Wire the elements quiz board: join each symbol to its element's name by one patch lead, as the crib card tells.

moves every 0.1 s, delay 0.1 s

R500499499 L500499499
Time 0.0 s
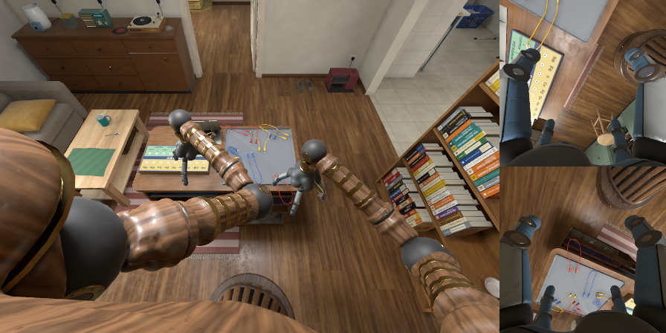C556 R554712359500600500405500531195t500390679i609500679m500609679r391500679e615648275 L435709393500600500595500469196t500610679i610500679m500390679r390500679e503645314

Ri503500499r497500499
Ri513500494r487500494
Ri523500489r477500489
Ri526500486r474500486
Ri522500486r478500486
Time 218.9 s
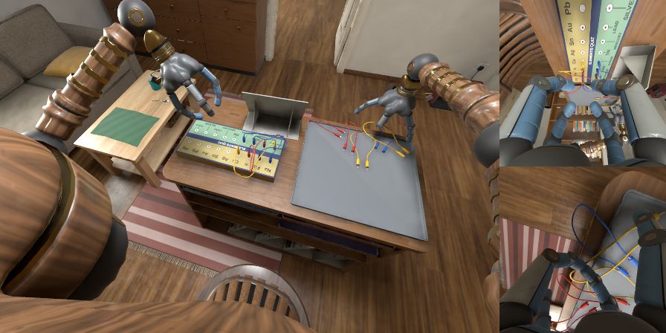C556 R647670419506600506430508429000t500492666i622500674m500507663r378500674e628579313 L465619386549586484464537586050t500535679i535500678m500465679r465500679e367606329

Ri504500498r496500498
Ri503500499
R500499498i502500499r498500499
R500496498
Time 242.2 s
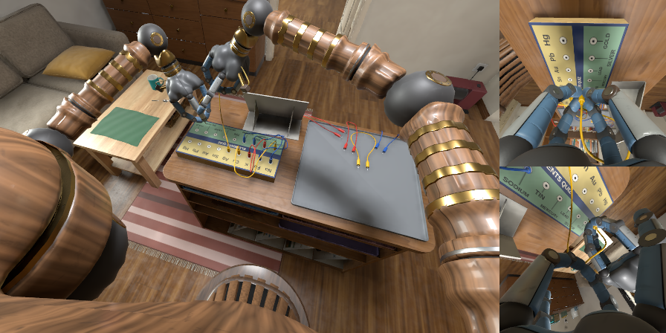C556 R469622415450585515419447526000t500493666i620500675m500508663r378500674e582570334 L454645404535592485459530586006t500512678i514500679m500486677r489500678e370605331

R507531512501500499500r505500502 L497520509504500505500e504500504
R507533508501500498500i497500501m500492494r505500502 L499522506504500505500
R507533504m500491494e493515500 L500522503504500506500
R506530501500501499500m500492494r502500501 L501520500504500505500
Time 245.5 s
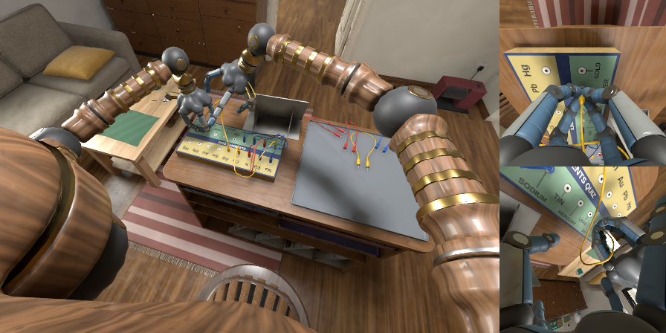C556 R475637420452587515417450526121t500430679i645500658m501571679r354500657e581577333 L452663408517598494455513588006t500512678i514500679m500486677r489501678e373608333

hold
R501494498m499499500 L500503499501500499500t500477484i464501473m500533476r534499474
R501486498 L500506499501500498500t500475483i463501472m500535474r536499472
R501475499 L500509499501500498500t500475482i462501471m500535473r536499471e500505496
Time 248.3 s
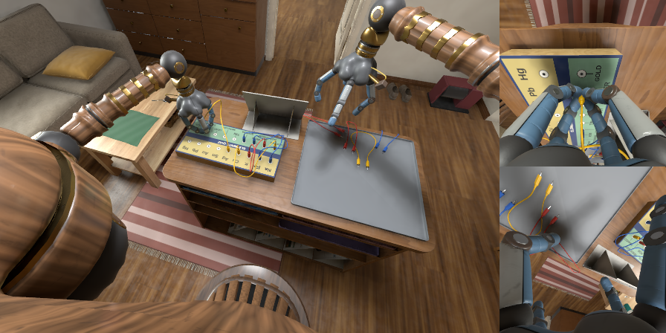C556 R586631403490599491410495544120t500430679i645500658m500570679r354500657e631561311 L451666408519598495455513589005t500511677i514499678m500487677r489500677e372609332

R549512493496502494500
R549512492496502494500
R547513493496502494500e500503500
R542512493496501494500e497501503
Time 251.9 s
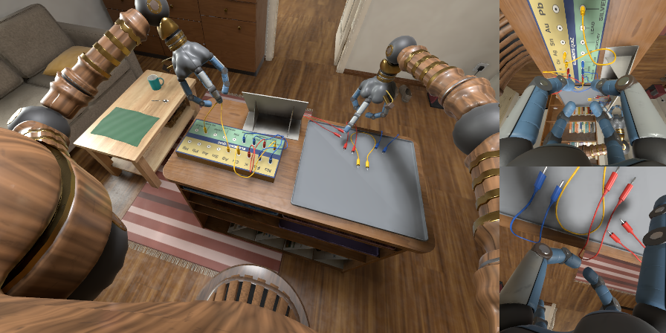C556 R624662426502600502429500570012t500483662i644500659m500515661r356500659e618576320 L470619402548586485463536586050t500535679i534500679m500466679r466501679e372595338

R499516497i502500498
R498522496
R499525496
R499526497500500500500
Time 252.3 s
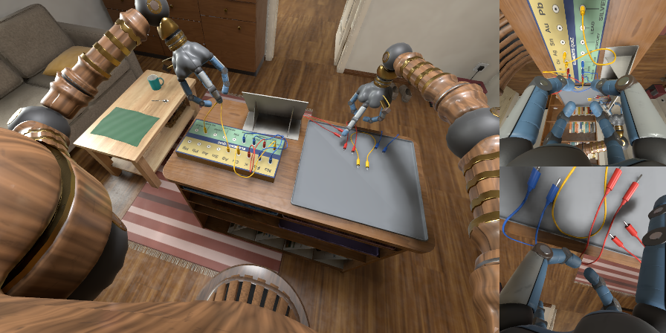C556 R624670425502600502429500570014t500483663i644500659m500517662r354500658e616582320 L470619402548586485463536586050t500535679i534500679m500466679r466501679e372595338

R500524497i503500497
R499518497
R500511497
R500505497
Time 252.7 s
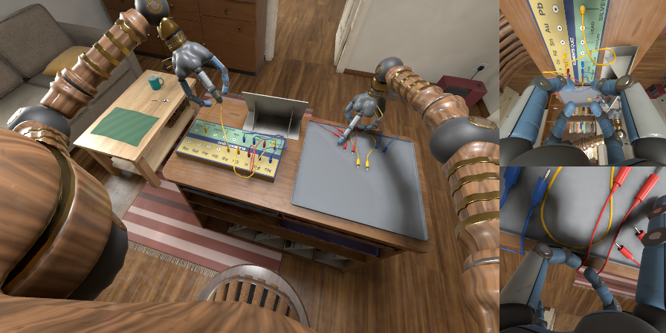C556 R624680425502600502429500571014t500483662i644500660m500517662r354500658e612587321 L470619402548586485463536586050t500535679i534500679m500466679r466501679e372595338

hold
hold
Rt500499502
Rt500501502i502500498m500498501
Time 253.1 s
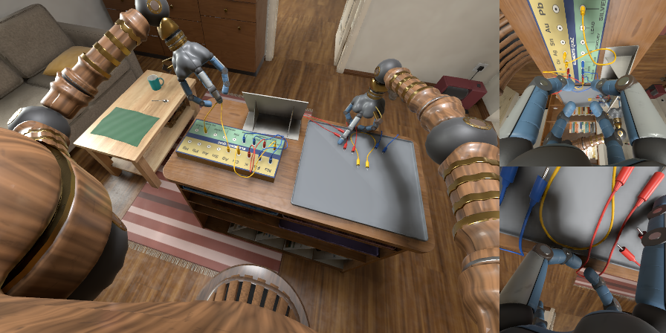C556 R624680425503600502429501570014t500484662i644500660m500517662r354500658e611587322 L470619402548586485463536586050t500535679i534500679m500466679r466501679e372595339

Rt500504501m500496501
Rt500505500m500495500
Rt500505500i503500497m500494500
Rt500504500m500494499
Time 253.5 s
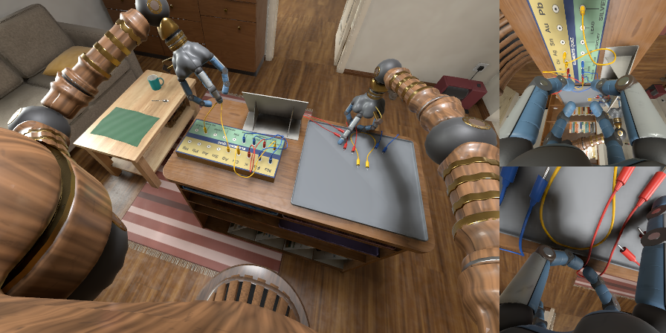C556 R624680425502600501429501570004t500489662i643500660m500512663r354500658e611587321 L470619402548586485463536586050t500535679i534500679m500466679r466501679e372595339

Rt500504501m500495500
R499499497t500504500m500494500
R499494497t500504500m500493501e497495504 L500499499500500499500
R499487496t500505500m500492500
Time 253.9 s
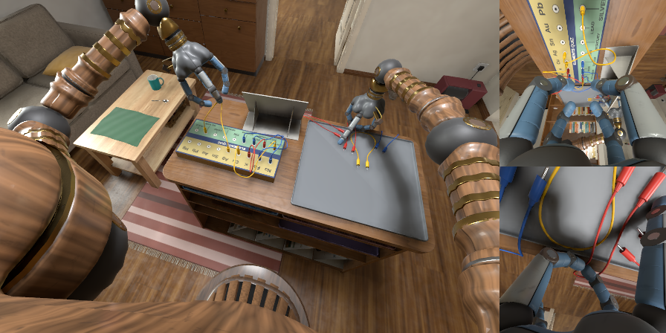C556 R623680425502600501429500570000t500492664i642500661m500508666r354500658e612586321 L470619402549586485464536586050t500535679i534500679m500466679r466501679e371595338

R497475493501499501500t500502498m500496497
R495466489501498502500t500505495i502500498m500492494r502500502
R492459484501497502500t500507493i499500501m500488491r507500506
R489455480500497502500t500508493i495500504m500486491r508500506e527478483
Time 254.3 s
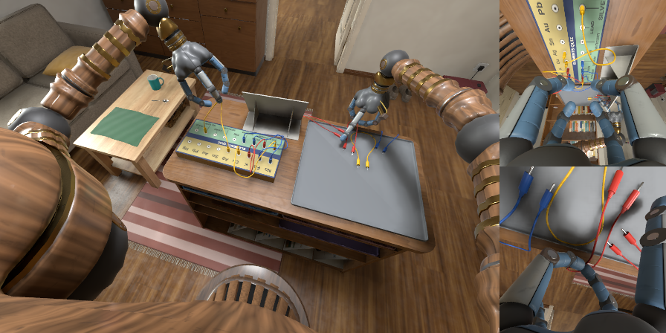C556 R621666421501600503427498568000t500492665i641500662m500507666r356500659e625578314 L470619402549586485464536586050t500535679i534500679m500466679r466501679e371595338

R487453478500497502500i493500506r508500506e524474485
R486452479500497502500i492500506r508500506
R487451479500497503500i493500505m500488491r508500505
R488451481500497503500i495500503r508500505e512478489 Le503499503
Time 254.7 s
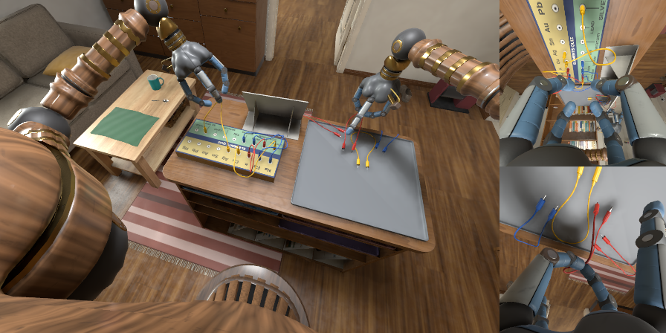C556 R615645412499600505424496565000t500491665i631500670m500506666r367500667e638566306 L470618402549586485464536586050t500535679i534500679m500466679r466501679e372595338

R490450483499497503500r508500505e507476493
R490449484499497503500i501500499r508500505e505475493
R491448485500497502500r508500505
R491448487500497502500r509500504
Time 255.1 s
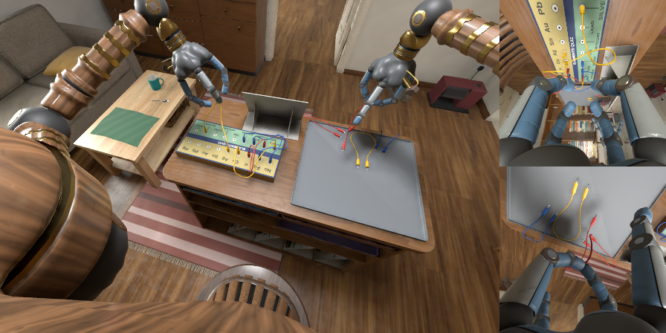C556 R610623405497600505421494562000t500491665i624500674m500506666r376500673e642554300 L470618402549586485464536586050t500535679i534500679m500466679r466501679e371595338

R491447489500497503500r508500504e499477498
R491448490500497502500e497475498
R490447490500497502500e495477500
R489448491500497502500e493480502
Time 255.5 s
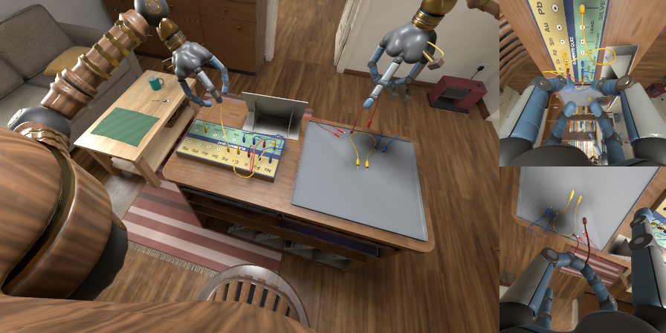C556 R606601401494600506419491558000t500491665i624500674m500506666r384500677e643543297 L470619402549586485464536586050t500535679i534500679m500466679r466501679e371595338

R489448492500497502500e491478503
R488449492500497502500e490477503
R485450492500497502500e488478504
R482451492500496502500e486479505
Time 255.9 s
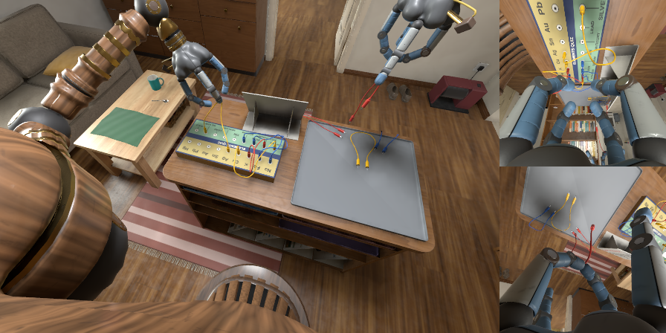C556 R600578398491599507417489554000t500491665i624500674m500506666r384500677e640533297 L470619402549586485464536586050t500535679i534500679m500466679r466501679e371595338

R478453492500496502500e484480507
R474455493501497502500e483480508
R468459493501498502500e482482509
R463464492500497501500e480485510
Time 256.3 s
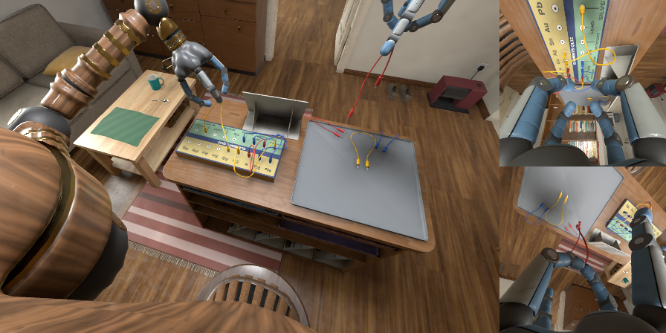C556 R587558395488599507415486550000t500491665i624500674m500506666r384500677e634523298 L470619402549586485464536586050t500535679i534500679m500466679r466501679e371595338

R459471492500497501500e479487512
R455477492501497502500e480490512
R453483492501497502500e480492513
R451487493501497502500e478494514
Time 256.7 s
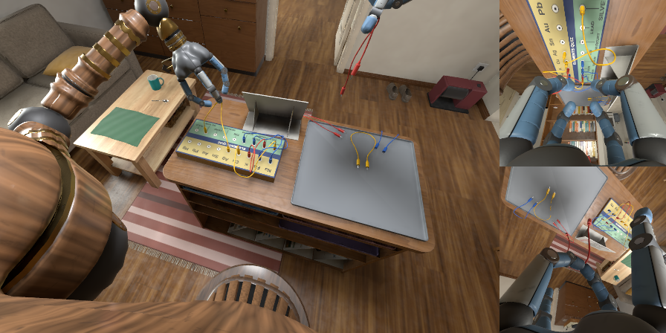C556 R568548392486599507413484546000t500491665i624500674m500506666r384500677e626517302 L470619402549586485464536586050t500535679i534500679m500466679r466501679e372595338

R450492493501497502500e478496515
R450495494500497502500e477499516
R449497494501497502500e476500517
R449500495501497502500e475501517
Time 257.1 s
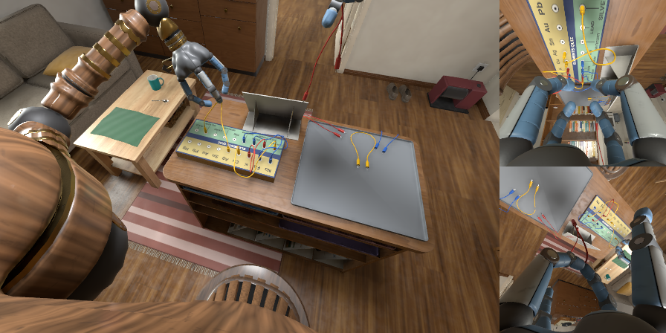C556 R544546390483598508411482542000t500491665i624500674m500506666r384500677e616515308 L470619402549586485464536586050t500535679i534500679m500466679r466501679e372595338

R449501495501497502500e474502516
R449502496501497503500e472503517
R449504497501497503500e471504517
R450504497501497502500e469504517
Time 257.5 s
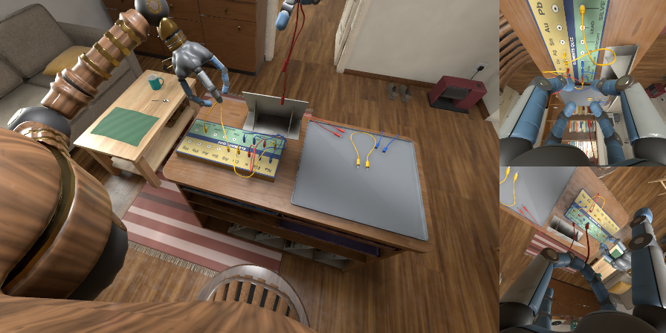C556 R521547389480598508410479537000t500491665i624500674m500506666r384500677e604515315 L470619402549586485464536586050t500535679i534500679m500466679r466501679e372595339

R451504498501497502500e468505516
R453505500501497502500e467505515
R457505501501497502500e467505514
R460504502501497502500e468506512
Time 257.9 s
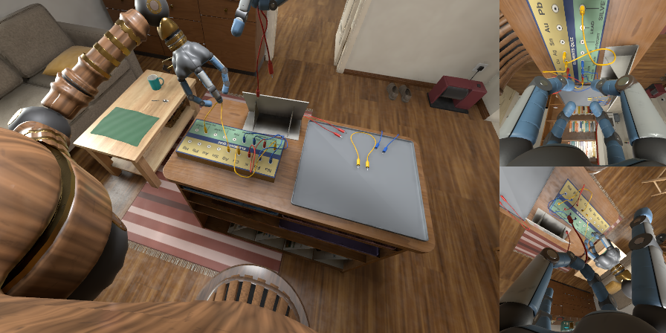C556 R500549390478597507408477533000t500491665i624500674m500506666r384500677e590516321 L470619402549586485464536586050t500535679i534500679m500466679r466501679e372595338

R465503502e470506510
R470502503502499501500e472505509
R475502503502498502500e476505508
R481501502e480505506
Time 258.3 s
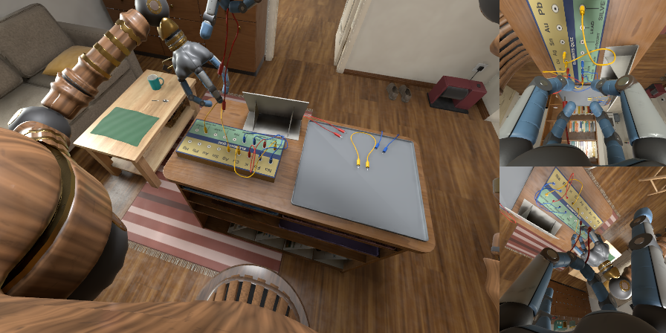C556 R485551392476597507408475530000t500491665i624500674m500506666r384500677e579517324 L470619402549586485464536586050t500535679i534500679m500466679r466501679e372595339

R488500502e484503504
R493500500
R498500499
hold
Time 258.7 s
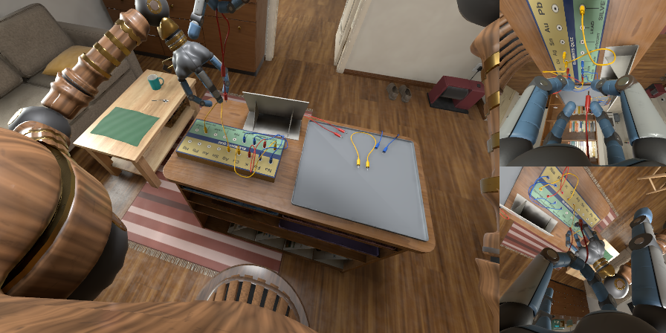C556 R481551393476597508408474530000t500491665i624500674m500506666r384500677e575518325 L471619402549586485464536586050t500535679i534500679m500466679r466501679e372595339

hold
hold
hold
hold
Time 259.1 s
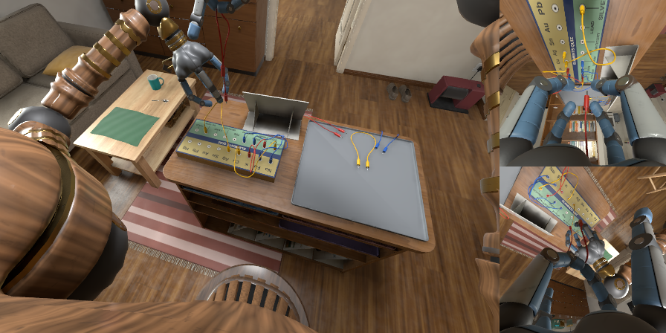C556 R481551393476597508408474530000t500491665i624500674m500506666r384500677e575518325 L470619402549586485464536586050t500535679i534500679m500466679r466501679e372595339

hold
hold
hold
hold
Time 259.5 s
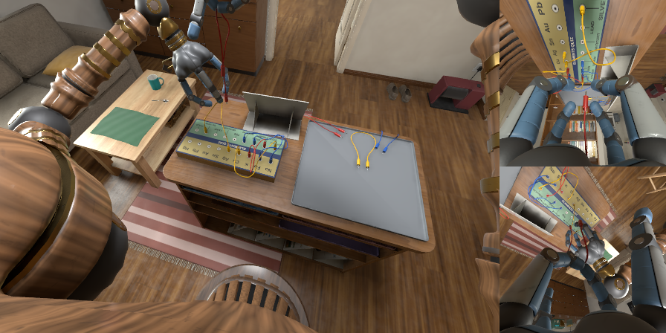C556 R481551393476597508408474530000t500491665i624500674m500506666r384500677e575518325 L470619402549586485464536586050t500535679i534500679m500466679r466501679e372595339

hold
hold
hold
L511497497502500499500t500497500i497500500m500502500r502499500
L520496496505499498500t500495500i494500500m500505500r505499500e504502503
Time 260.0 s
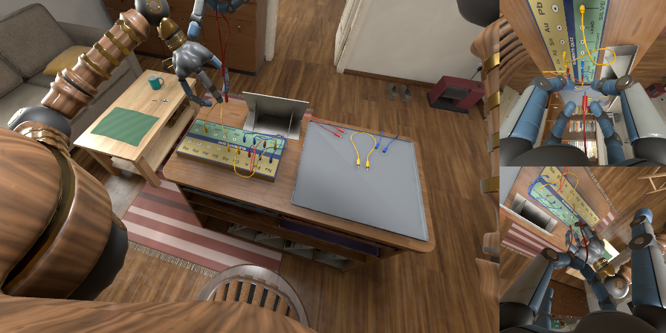C556 R481551393476597508408474530000t500491665i624500674m500506666r384500677e575518325 L472618402550585486464536586049t500534679i534500679m500466679r466500679e373596339

L520497495506499498500t500495500
R501498498 L514498495505500499500t500495500i494500500m500505500r505500500
L508499496t500495500i494500500m500505500r505500500
Lt500495500i494500500m500505500r505500500
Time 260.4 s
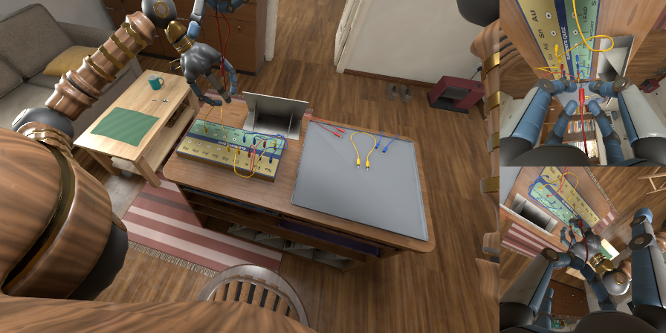C556 R481551393475597508408474530000t500491665i624500674m500506666r384500677e575518325 L479618401551586491464530588036t500528679i527500679m500472679r472500679e373596339

L500499499500500499500t500495500i494500500m500505500r505500500
Lt500495500i494500500m500505500r505500500
Lt500495500i494500500m500505500r505500500
Lt500495500i494500499m500505500r505500500
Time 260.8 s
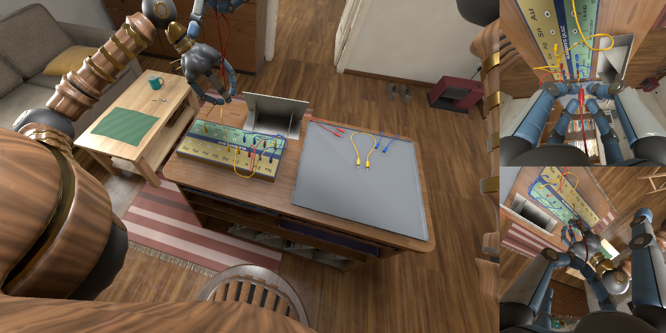C556 R481551393476597508408474530000t500491665i624500674m500506666r384500677e575518325 L479618401552585491464531588024t500521679i520500680m500477679r477500679e373597339

Lt500495500i493500499m500506500r505500500
Lt500495500i494500500m500506500r505500500
Lt500494500i495500500m500506500r506500500
Lt500494500i494500500m500506500r506500500
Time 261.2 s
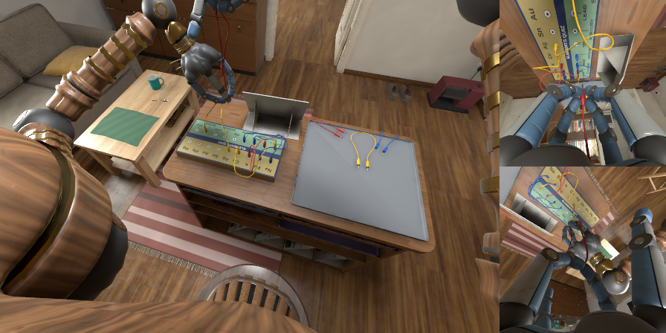C556 R481551393476597508408474530000t500491665i624500674m500506666r384500677e575518325 L479618401552585491464531588012t500515679i514500680m500483680r483500680e373597339

Lt500494499i496500499m500502499r501500499
Lt500496497i492500496m500508496r508500496
Lt500489492i482501488m500519488r519500488
Lt500482488i473501481m500528481r528500482
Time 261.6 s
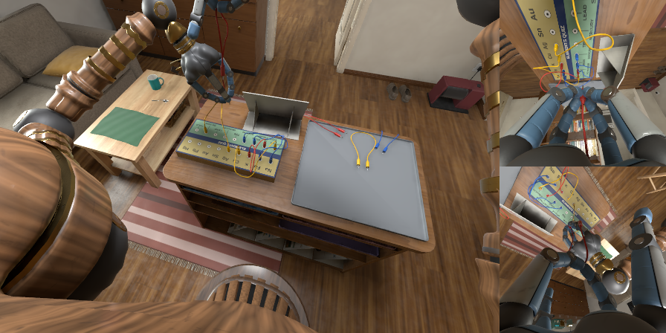C556 R481551393476597508408474530000t500491665i624500674m500506666r384500677e575518325 L479618401552585491464531588008t500513679i512500679m500485679r485500679e373597339

Lt500480487i471500479m500529480r529499480
Lt500481488
Lm499528481
hold
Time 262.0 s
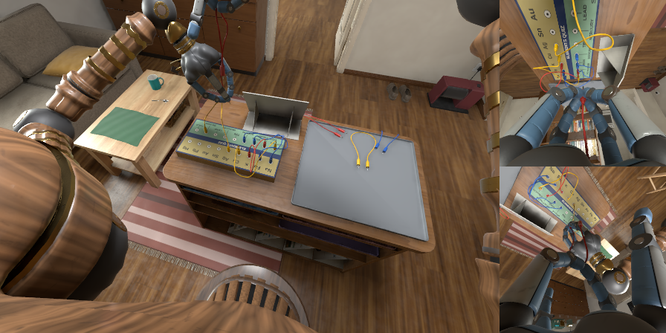C556 R481551393476597508408474530000t500491665i624500674m500506666r384500677e575518325 L479618401552585491464531588006t500512678i511500679m501487678r485500678e373597339

R501501498 L501500498
R504507497500500501500 L503504497500500502500
R508516497501500503500 L505511496500500503500
R515530497502500506500e533521503 L507521496500500505500
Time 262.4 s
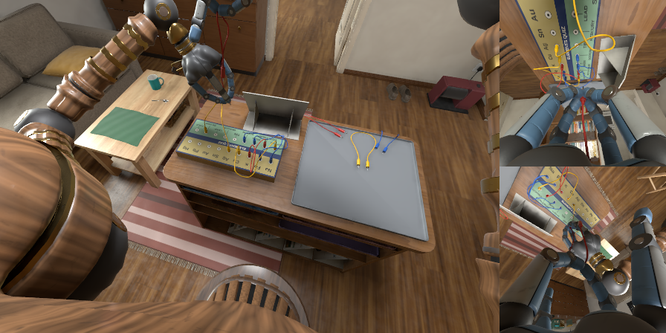C556 R482555393474596509408472529000t500491665i624500674m500506666r384500677e580520325 L480620400550586491464530588006t500512678i511500679m501487678r485500678e374597339

R519541496502499507500e543529501 L507529495500499507500
R521546495502499508500e545535500 L506533495501499508500
R520548494502500509500e545539498 L505535496501500508500
R520549494502500509500e542540496 L504536496500500508500
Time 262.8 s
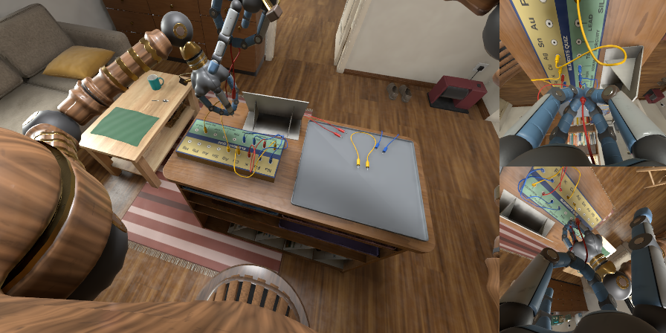C556 R490575391463592512412461528000t500491665i624500674m500506666r384500677e600534325 L481635399540591492460525588006t500512678i511500679m501487678r485500678e376600340

R520548495503500509500e541543493 L504535496500500508500
R521548495503500509500e538545491 L504535497501500508500
R520547495502499508500e534545489 L503534497501500508500
R518542496502499507500e526541490 L502530497501500507500
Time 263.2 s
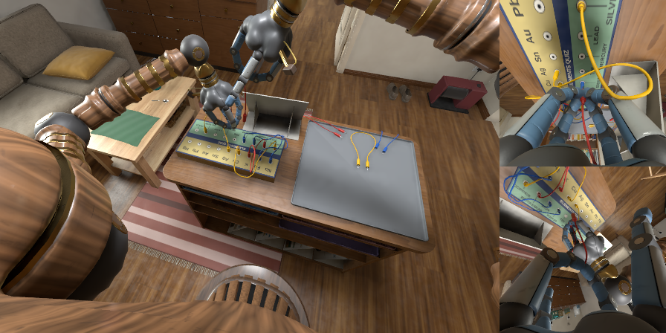C556 R498597390451586516418449525000t500491665i624500674m500506666r384500677e617552320 L482652398529595492458521588006t500512678i511500679m501487678r485500678e380603342

R515535496502500506500e521536490 L502525498501499506500
R510525496501500504500e513526493 L501517499500499505500
R506514497501500503500e508517496 L500510499500500503500
R504506498e503509499 L500504498
